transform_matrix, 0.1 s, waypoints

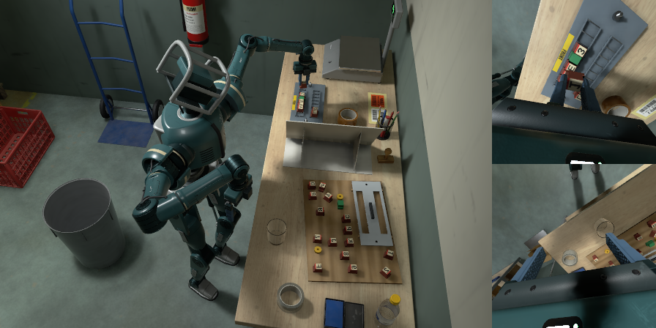R 360 -210 346, 0 0 -100, 0 100 0, 110. L 193 725 157, 1 -1 -100, 81 58 0, 25. Base. Camera 822 -919 1560, -34 55 -76, 87 49 -3
right matrix: -1.000 0.000 0.001 0.360 0.000 1.000 0.001 -0.210 -0.001 0.001 -1.000 0.346; gripper: 0.110
left matrix: -0.585 0.811 0.005 0.193 0.811 0.585 -0.006 0.725 -0.008 0.001 -1.000 0.157; gripper: 0.025
base: 0.000 0.000 0.000

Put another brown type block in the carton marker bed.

right matrix: -1.000 0.000 0.000 0.360 0.000 1.000 0.000 -0.210 0.000 0.000 -1.000 0.346
left matrix: -0.365 0.931 0.005 0.171 0.931 0.365 0.003 0.779 0.001 0.005 -1.000 0.099; gripper: 0.000
